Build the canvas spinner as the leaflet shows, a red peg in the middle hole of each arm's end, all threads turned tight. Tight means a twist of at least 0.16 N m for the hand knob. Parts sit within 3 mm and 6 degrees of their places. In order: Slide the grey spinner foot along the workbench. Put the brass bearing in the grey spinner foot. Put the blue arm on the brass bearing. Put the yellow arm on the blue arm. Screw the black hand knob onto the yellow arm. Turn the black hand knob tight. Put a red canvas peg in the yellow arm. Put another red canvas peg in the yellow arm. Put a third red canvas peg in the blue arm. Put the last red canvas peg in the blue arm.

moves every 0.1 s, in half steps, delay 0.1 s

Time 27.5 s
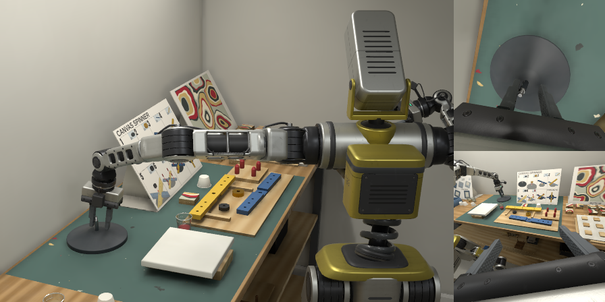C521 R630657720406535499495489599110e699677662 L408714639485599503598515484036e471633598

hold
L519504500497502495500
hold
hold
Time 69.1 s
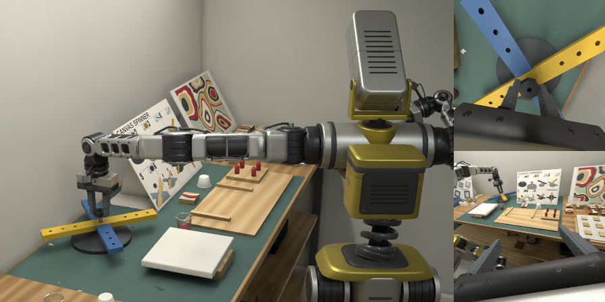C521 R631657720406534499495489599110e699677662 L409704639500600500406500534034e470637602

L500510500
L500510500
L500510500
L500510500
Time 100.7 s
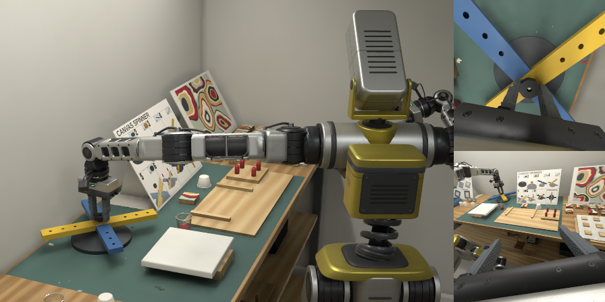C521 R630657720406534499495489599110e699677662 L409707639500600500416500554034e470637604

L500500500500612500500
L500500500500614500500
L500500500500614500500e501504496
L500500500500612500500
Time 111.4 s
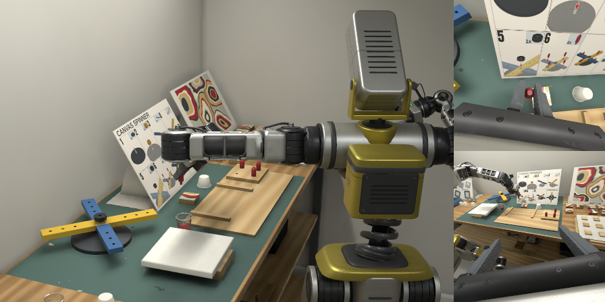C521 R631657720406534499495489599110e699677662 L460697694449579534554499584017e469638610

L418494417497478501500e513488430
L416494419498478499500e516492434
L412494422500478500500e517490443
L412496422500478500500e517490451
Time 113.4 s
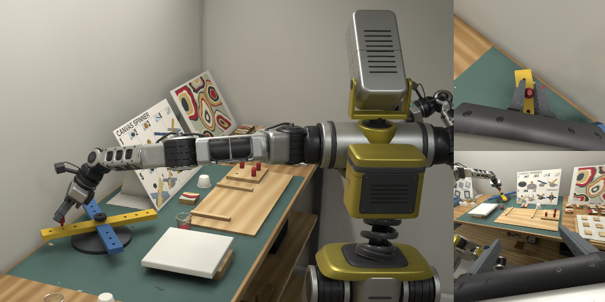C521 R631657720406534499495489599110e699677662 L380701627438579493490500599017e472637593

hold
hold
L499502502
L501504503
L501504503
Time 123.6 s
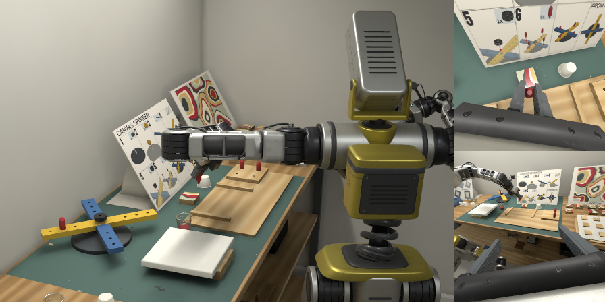C521 R631657720406534499495489599110e699677662 L475698698458581541569500572017e469639614

L421496416500482500500e516484408
L419496416500480500500e522488417
L418496417500480500500e525486420
L419496416498480499500e528484429
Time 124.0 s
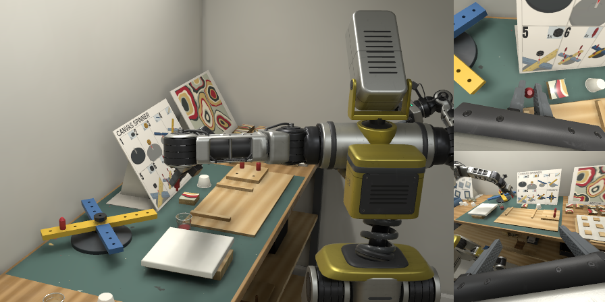C521 R631657720406534499495489599110e699677662 L458696680453581534558499581017e472635594

L419494416499480502500e530486436
L421494416499480502500e530486443
L422496419500482500500e528488448
L429508428500484500500
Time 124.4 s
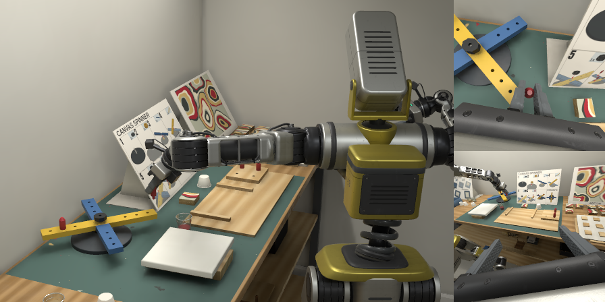C521 R631657720406534499495489599110e699677662 L441695662448581527546500589017e478632580

L444520441500486500500
L467530466
L487532487500496500500
L498522499
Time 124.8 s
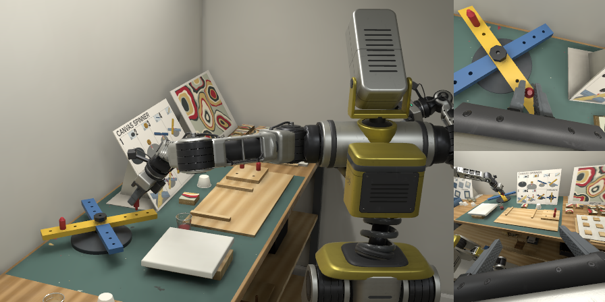C521 R631657720406534499495489599110e699677662 L431700651446581523539500592017e482631574

hold
hold
hold
L502502501
L502504501
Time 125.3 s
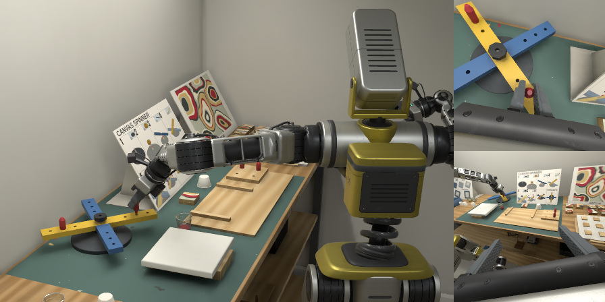C521 R631657720406534499495489599110e699677662 L431702651446581523538500592017e481632575

L502506501
L500506500
hold
hold
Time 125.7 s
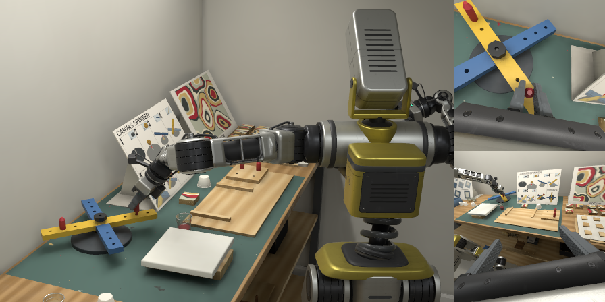C521 R631657720406534499495489599110e699677662 L431703651446581522538500592017e481632575

hold
L499500502
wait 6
L500502500
hold
L500504500
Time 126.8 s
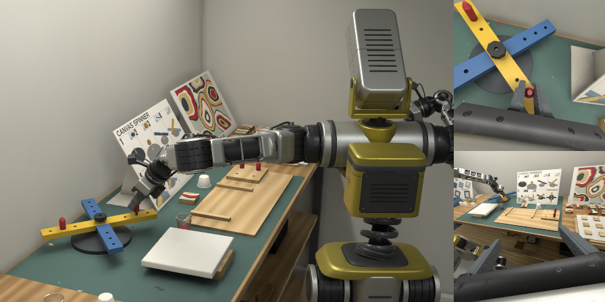C521 R631657720406534499495489599110e699677662 L431703652446581523538500592017e481632575

hold
L500504500
L500506500
L500508500
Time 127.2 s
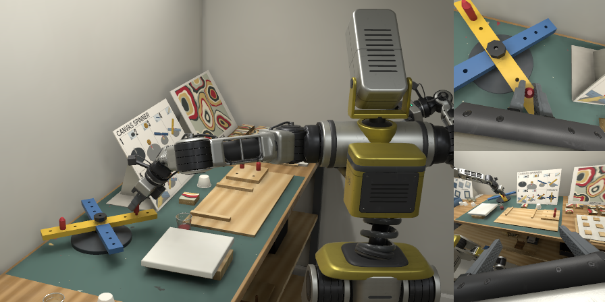C521 R631657720406534499495489599110e699677662 L431704652446581523538500592017e481632576

L500508500
L500506500
L500506500
hold
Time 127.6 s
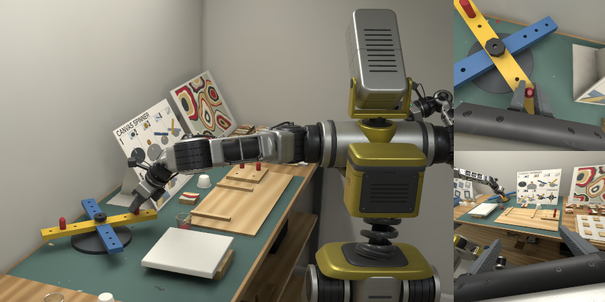C521 R631657720406534499495489599110e699677662 L431705652446581523538500592017e480632576

L500502500
hold
hold
L500502500
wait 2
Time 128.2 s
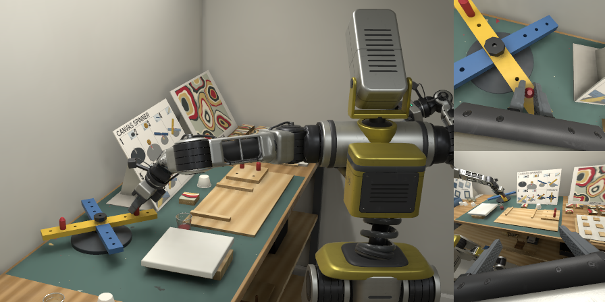C521 R631657720406534499495489599110e699677662 L431706652446581523538500592017e480632576

hold
hold
L498500499500500500516
hold
hold
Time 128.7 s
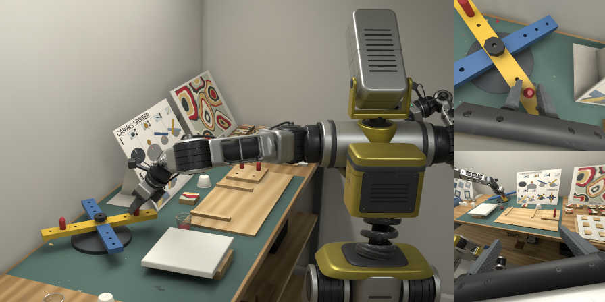C521 R631657720406534499495489599110e699677662 L431706652446581523538500592033e480633576

hold
L502490501
L502472501
L506448506500502500500
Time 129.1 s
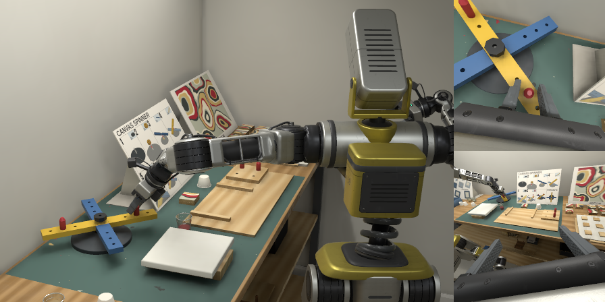C521 R630657720406534499495489599110e699677662 L431705652446581522538500592033e480632576

L514428520500506500500e508494490
L530436544500510500500
L548468569500514500500
L562494586500518500500
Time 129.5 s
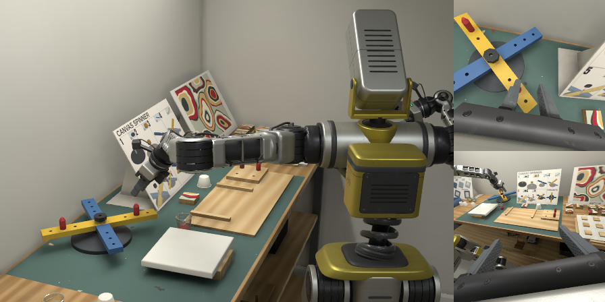C521 R631657720406534499495489599110e699677662 L435692658447581525543500590033e481631575

L566506592501520503500
L566508592502522501500
L564508591500522500500
L564508591500520500500
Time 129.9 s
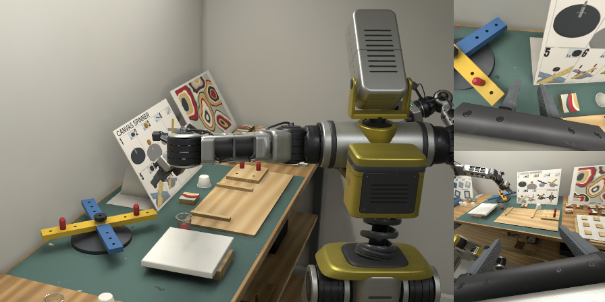C521 R631657720406534499495489599110e699677662 L449693677451581533556499583033e475632587

L566508592502520501500
L566508592502520501500
L564508591500520500500
L565508589500520500500
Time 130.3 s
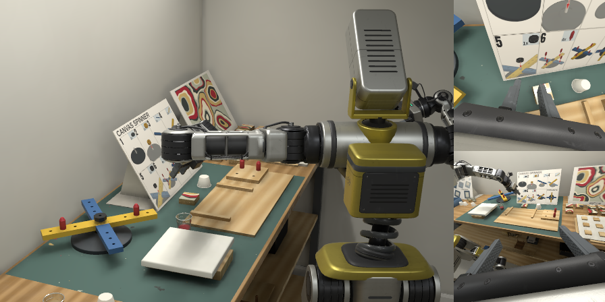C521 R631657720406534499495489599110e699677662 L463695697456580540568500574033e470636604

L567508590502520501500
L567508590502520501500
L567508590500520500500
L567506590500520500503
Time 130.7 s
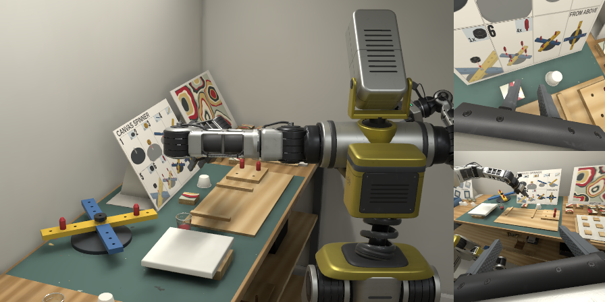C521 R631657720406534499495489599110e699677662 L477697716463580547578500563033e469640623

L567506590502520501500
L565508589502522501500
L565508589502522501500e532510580
L567508590502520501500
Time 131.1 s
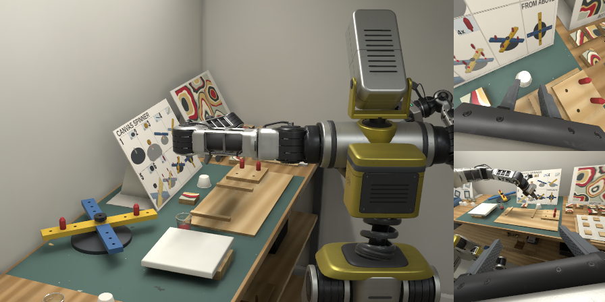C521 R631657720406535499495489599110e699677662 L491698736470580552586500550036e474645641

L567506590502520501500
L567506588500520500500
L567506588500520500500
L564512587502520501500
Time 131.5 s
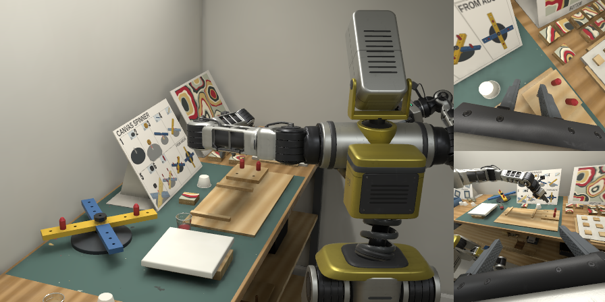C521 R630657720406535499495489599110e699677662 L505700755478580556593500537036e483647659

L559520581502518501500
L547536562502514501500
L528552537502508501500
L509560516500504500500
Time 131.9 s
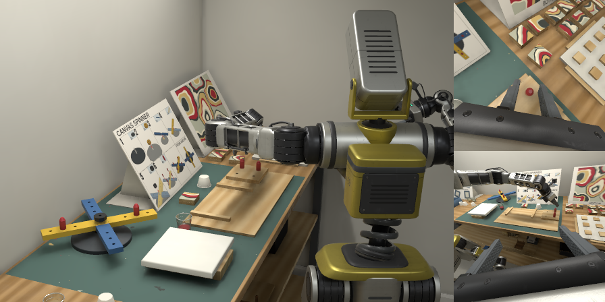C521 R631657720406534499495489599110e699677662 L517706770484579559597500526036e496651672

L503554505
L500536500
hold
hold
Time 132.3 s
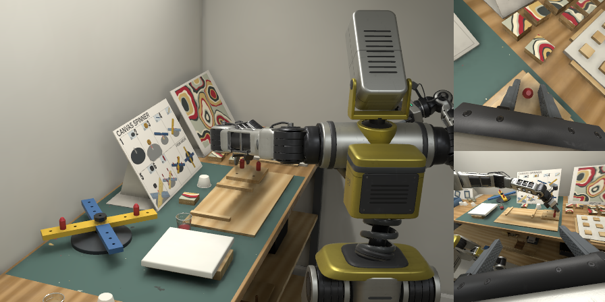C521 R631657720406534499495489599110e699677662 L518715772485579559597500525036e500656674

L498500499
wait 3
L499500497500500500465
hold
hold
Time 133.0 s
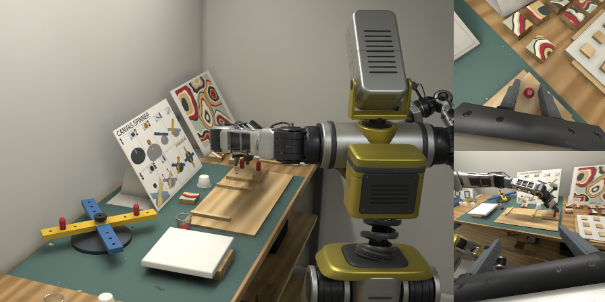C521 R631657720406534499495489599110e699677662 L517715771485579559597500525021e500656674

hold
L502490501
L500470500e494482500
L492444491500496500500e481468494
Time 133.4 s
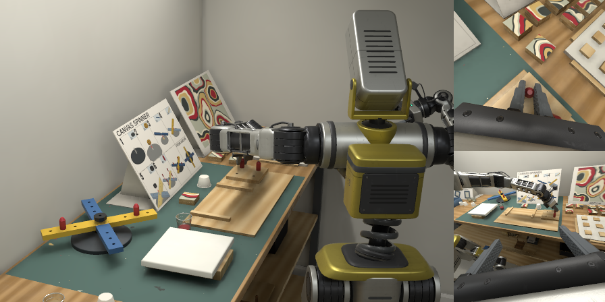C521 R630657720406534499495489599110e699677662 L517714771485579559597500525016e500656673

L482428473500490500500
L465436448500482500500
L448462423500474500500
L436486409500468500500
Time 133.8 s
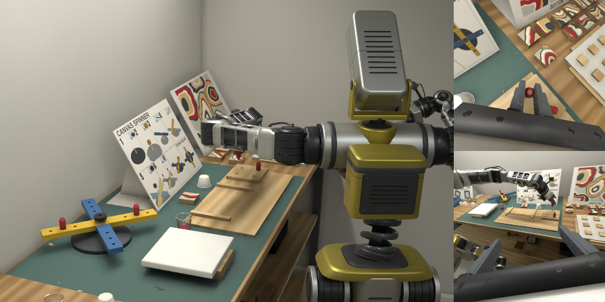C521 R631657720406534499495489599110e699677662 L512701763479579558594500534016e493649669

L431496403500466500500
L432498401498466499500
L433496399498466499500
L433496399500466500500
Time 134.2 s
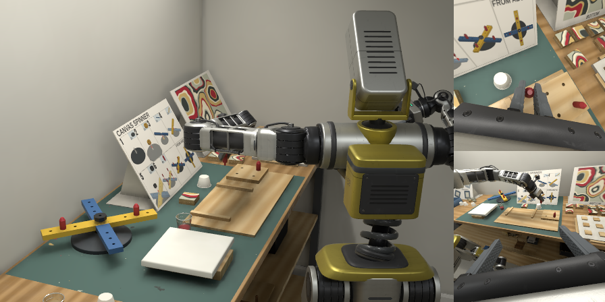C521 R631657720406534499495489599110e699677662 L498699743466579551583500555016e481647655

L433498399500466500500
L433498399498464499500
L435496400498464499500
L435496400498466499500
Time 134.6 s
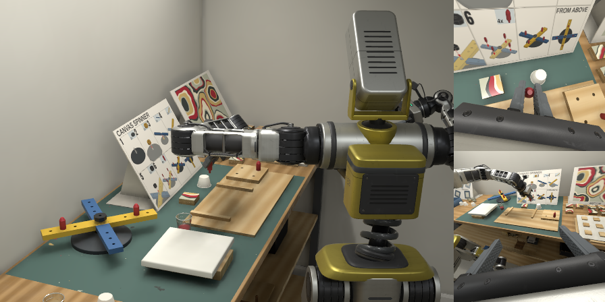C521 R631657720406534499495489599110e699677662 L484698721455579541567500575016e473645640

L435496400500466500500
L435496400500466500500
L435496400500466500500
L435496400498466499500
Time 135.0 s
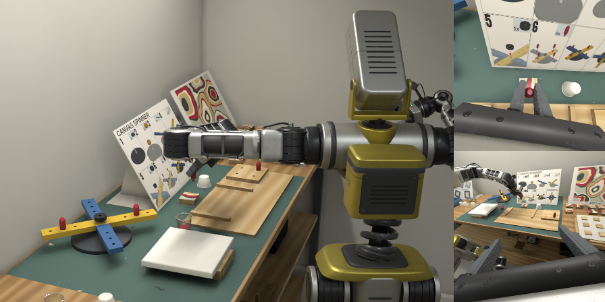C521 R631657720406534499495489599110e699677662 L470697700446579529546499589016e469641622

L437496399498466499500e500480420
L439496399500466500500e507484418
L436496400500466500500
L436496400498466499500
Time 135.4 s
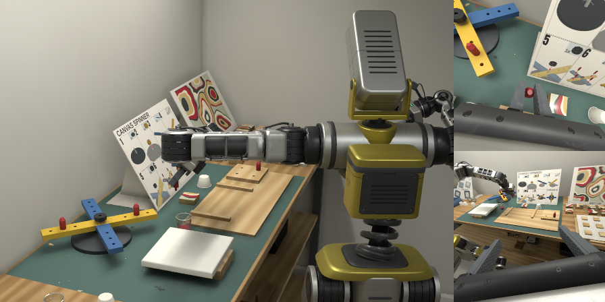C521 R631657720406534499495489599110e699677662 L457696678441579515523499597016e470637605

L437494399497466501500
L439494399499466502500
L439494399500466500500e526490437
L439496399500466500500e527492439
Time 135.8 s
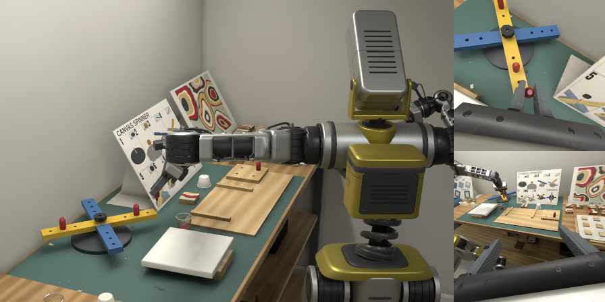C521 R631657720406534499495489599110e699677662 L444695657439579499498500600016e474632590

L439496399500466500500e527492446
L439494399500468500500e527492452
L439494399498468499500
L441494400500466500500
